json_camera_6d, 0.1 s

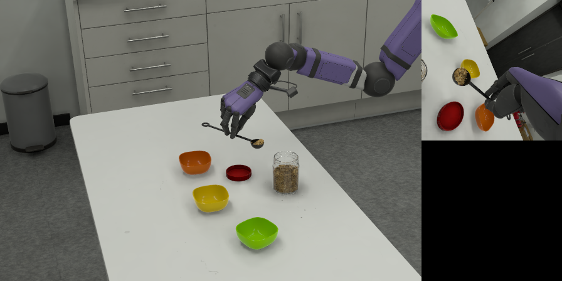R 59 -23 1868, -27 81 53, -68 23 -69, 2, tips 15 39 121, 24 55 121, 6 58 122, -8 29 64, -17 31 57. Camera 971, -4 -89 -45
{"arm": {"position": [0.059, -0.023, 1.868], "rotation": [0.680, 0.546, -0.490, -0.684, 0.229, -0.693], "gripper": 0.002, "thumb": [0.015, 0.039, 0.121], "index": [0.024, 0.055, 0.121], "middle": [0.006, 0.058, 0.122], "ring": [-0.008, 0.029, 0.064], "little": [-0.017, 0.031, 0.057]}}

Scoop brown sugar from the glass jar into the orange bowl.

{"arm": {"position": [0.020, -0.022, 1.892], "rotation": [0.626, 0.577, -0.525, -0.738, 0.220, -0.638], "gripper": 0.000, "thumb": [0.017, 0.051, 0.116], "index": [0.022, 0.049, 0.119], "middle": [0.006, 0.053, 0.121], "ring": [-0.008, 0.029, 0.063], "little": [-0.017, 0.031, 0.057]}}
